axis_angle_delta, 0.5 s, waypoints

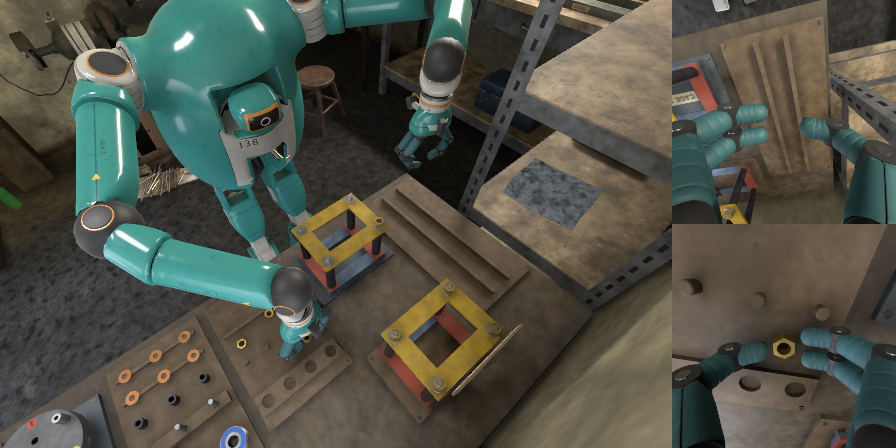R 561 -189 2, 0 0 -100, -23 97 0, 29, tips 0 -23 129, 12 22 131, -12 23 130. L 454 241 176, 1 -1 -100, 26 97 0, 27, tips 0 23 129, 12 -22 130, -12 -22 130. Base. Camera 794 -251 705, -49 34 -80, 62 79 -5

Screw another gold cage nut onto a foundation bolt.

right position: 0.0 0.0 -0.2; rotation: -0.05 -0.84 -0.54 0.1; gripper: 1.7; thumb: 0.0 0.7 0.0; index: 0.0 -0.5 -0.1; middle: 0.0 -0.5 0.0
left position: 0.0 0.0 0.0; thumb: 0.0 0.0 0.1; index: 0.0 0.0 0.0; middle: 0.0 0.0 0.0
